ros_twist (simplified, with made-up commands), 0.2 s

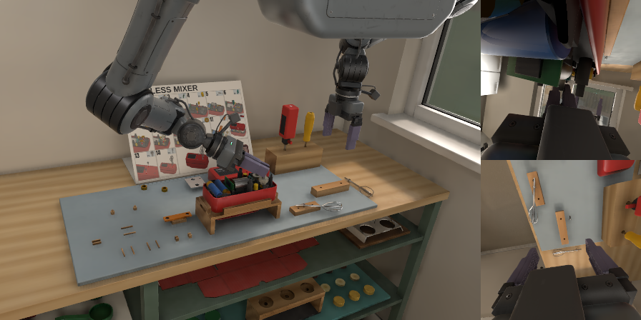R 254 -257 201, 0 0 -100, 100 5 0, 94. L 218 8 156, -43 -81 -40, 88 -47 0, 9. Base. Camera -599 491 642, 80 -41 -44, -42 -91 7

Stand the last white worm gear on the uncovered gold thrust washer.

right_twist: {linear: {x: 0.000, y: 0.000, z: 0.000}, angular: {x: 0.00, y: 0.00, z: 0.00}}
right_gripper: {position: 0.094}
left_twist: {linear: {x: 0.000, y: 0.000, z: -0.009}, angular: {x: 0.00, y: 0.00, z: 0.00}}
left_gripper: {position: 0.000}
cmd_vel: {linear: {x: 0.000, y: 0.000}, angular: {z: 0.00}}
